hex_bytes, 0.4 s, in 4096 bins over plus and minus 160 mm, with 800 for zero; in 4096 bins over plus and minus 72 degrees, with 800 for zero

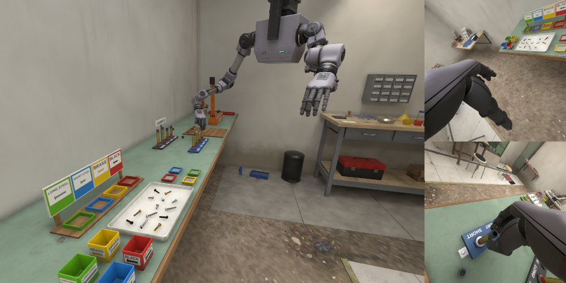R -68 371 1472, -1 100 0, 33 1 -94, 24, tips 15 28 124, 22 67 125, 5 66 125, -11 40 66, -27 38 59. L 365 111 739, 0 100 0, 66 0 75, 96, tips 15 12 123, 26 -105 124, 5 -106 125, -16 -106 122, -40 -102 103. Base. Camera 464, 1 31 95, 100 -2 0

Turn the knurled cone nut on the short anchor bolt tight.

7F780E8017FF8012A9C06800800800800800800800800800800800800800800800800800800800800800000800800800800800800800800800800800800800800800800800800
